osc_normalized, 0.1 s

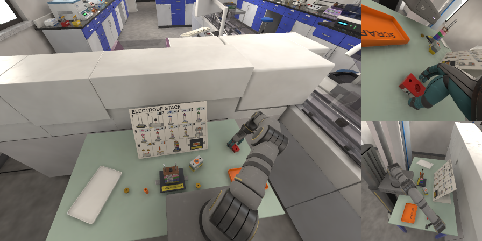R 426 -243 25, -1 0 -100, -23 97 0, 50, tips 12 8 104, 20 70 105, 6 71 105. Base. Head -8 48. Camera 18 147 762, 66 -9 -74, -14 -99 0

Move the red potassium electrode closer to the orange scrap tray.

[-0.001, -0.002, -0.006, 0.000, 0.000, 0.000, -0.24, 0.000, 0.000, 0.000, 0.000, 0.000, 0.000, 0.000, 0.000, 0.000, 0.000, 0.000, 0.000, 0.000, 0.000]
